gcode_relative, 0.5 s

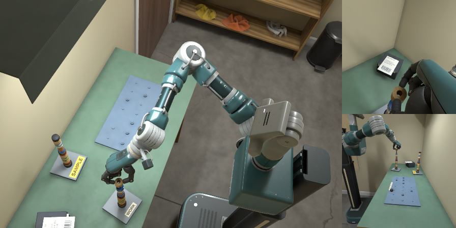R 488 132 281, -10 37 -92, 94 34 3, 13, tips 17 27 107, 17 65 108, 6 45 63, -10 43 56, -22 41 51. Camera 335 460 1332, 3 -52 -85, -97 -22 10

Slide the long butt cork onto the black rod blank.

G91 G1 X-0.5 Y-0.5 Z-5.9 A0.0 B0.0 C0.0 S0.0
